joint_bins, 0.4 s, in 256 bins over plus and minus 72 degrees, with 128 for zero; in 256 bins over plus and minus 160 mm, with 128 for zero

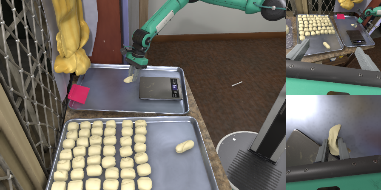R joints 12 90 -37 86 -88 47 1, 487 -710 66, 30 -4 -95, -9 -100 1, 22. L joints 49 21 -27 122 -109 77 0, 533 -3 404, 30 -87 -39, -94 -34 3, 110. Torso joints 727. Camera 1201 -83 764, -60 -47 -65, -63 78 2

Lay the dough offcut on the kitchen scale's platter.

122 142 121 160 106 116 183 49 128 128 128 128 128 128 128 255 128
